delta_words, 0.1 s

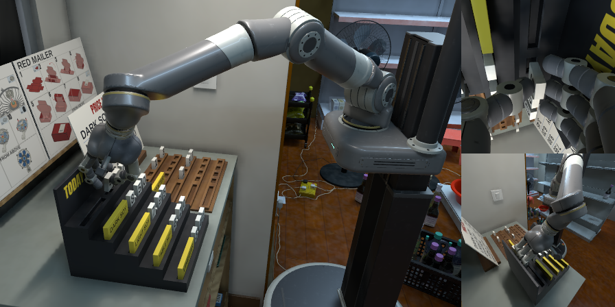R -279 488 804, -32 87 37, -93 -37 7, 9, tips 0 -17 176, 30 14 178, 0 16 178, -30 13 178. Base. Camera 1541, 2 46 89, 100 -4 0

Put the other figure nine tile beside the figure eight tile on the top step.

R right 1 down 5 tipaway 0 close 9t500501499i500500500m500498500r500500500 B500500500
